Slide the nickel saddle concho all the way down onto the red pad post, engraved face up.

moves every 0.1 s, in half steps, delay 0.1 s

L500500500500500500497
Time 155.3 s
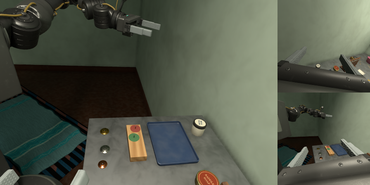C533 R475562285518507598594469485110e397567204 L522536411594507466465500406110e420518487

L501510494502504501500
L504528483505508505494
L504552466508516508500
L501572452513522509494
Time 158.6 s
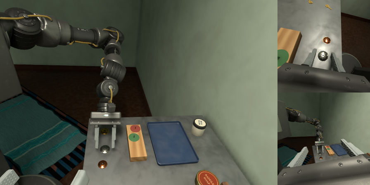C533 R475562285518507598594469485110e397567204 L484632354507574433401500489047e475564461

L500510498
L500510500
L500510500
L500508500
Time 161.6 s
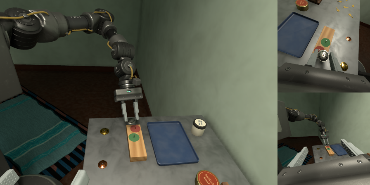C533 R475562285518507598594469485110e397567204 L507620381522574436405500469037e461547476

L506504509
hold
L500500502
hold
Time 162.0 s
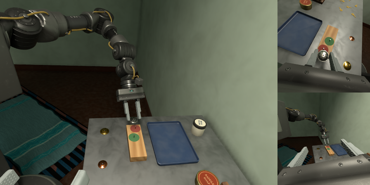C533 R475562285518507598594469485110e397567204 L509621383523574436406500467037e461546476

hold
L506500490
L510500481
L510502475
L510506473
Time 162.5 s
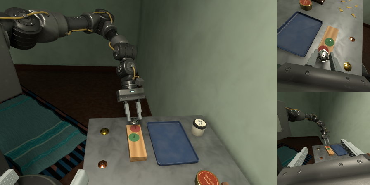C533 R475562285518507598594469485110e397567204 L510621382523574436406500467037e462547475

L507508478
L506508484
L504506493
L501504498
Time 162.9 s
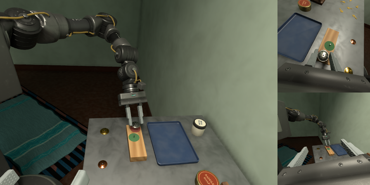C533 R475562285518507598594469485110e397567204 L512623378523574436406500467037e465551472

hold
hold
hold
L498502499
hold
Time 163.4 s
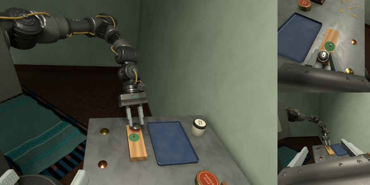C533 R475562285518507598594469485110e397567204 L512623377523574436406500467037e466551472

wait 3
L500500498
hold
L500504498
L500506500
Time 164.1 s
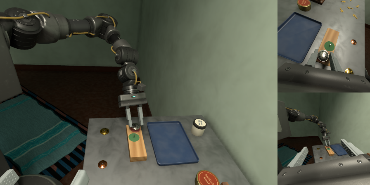C533 R475562285518507598594469485110e397567204 L512623377523574436406500467037e466551472

L500508500
L500508500
L500510500
L500510500
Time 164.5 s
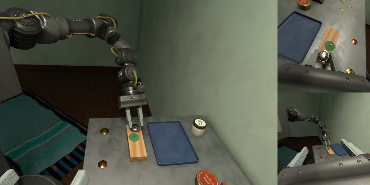C533 R475562285518507598594469485110e397567204 L512625377523574436406500467037e466552472

L500508500
L498508500
hold
hold
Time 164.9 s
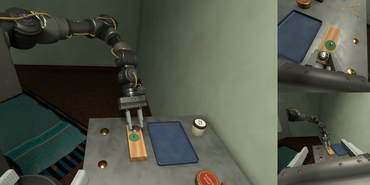C533 R475562285518507598594469485110e397567204 L512627377523573436406500467037e466553471

L500500500
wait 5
L498500500500500500511
hold
hold
hold
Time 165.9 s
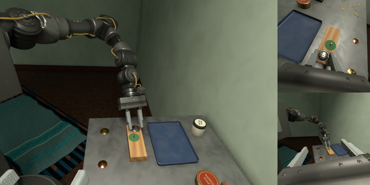C533 R475562285518507598594469485110e397567204 L512627377523574436406500467037e466553471

hold
hold
hold
L500500500
L500492502500500500504
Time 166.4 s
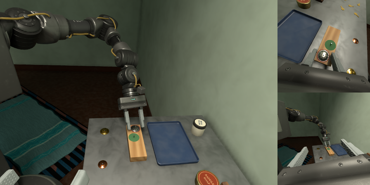C533 R475562285518507598594469485110e397567204 L512627377523574436406500467048e466553472

L499478502
L496456509500500500508
L493434520
L490422533500500500508
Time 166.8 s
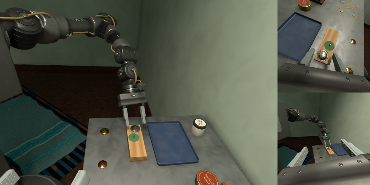C533 R475562285518507598594469485110e397567204 L511623378523574436406500467060e465551473

L484422543
L482434545
L487450538
L492470527
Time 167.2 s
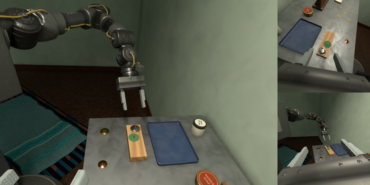C533 R475562285518507598594469485110e397567204 L508607386523574436406500467068e457541478

L497486511
L499496502
hold
hold
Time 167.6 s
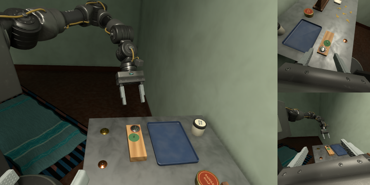C533 R475562285518507598594469485110e397567204 L508604389523574436406500467068e453538480

hold
hold
hold
hold
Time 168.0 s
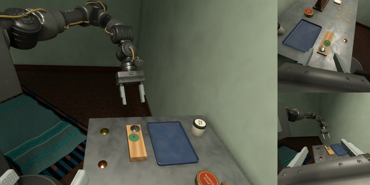C533 R475562285518507598594469485110e397567204 L508604389523574436406500467068e453538480

hold
hold
hold
hold
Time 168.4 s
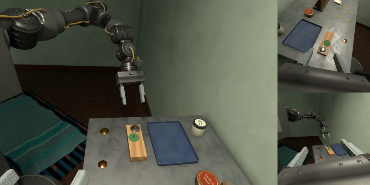C533 R475562285518507598594469485110e397567204 L508604389523574436406500467068e453538480

done
